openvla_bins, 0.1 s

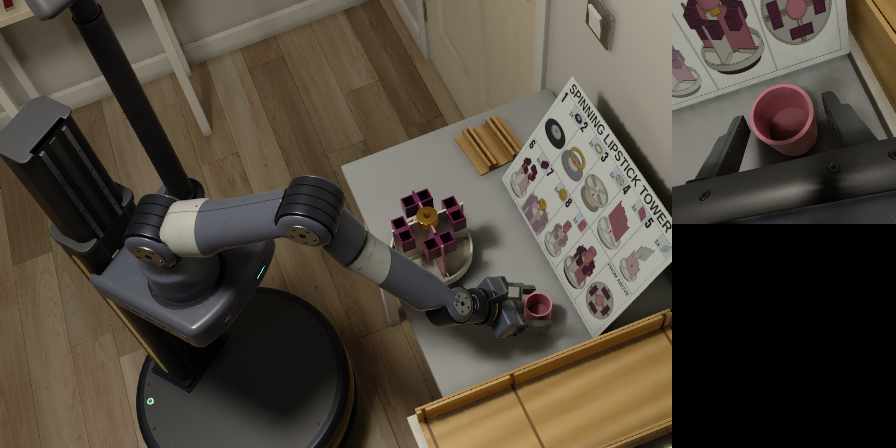R 391 162 1732, 84 6 54, 30 78 -55, 72. Base. Camera 1636, -15 -53 -83

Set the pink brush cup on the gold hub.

129 128 128 128 128 128 167 128 128 128
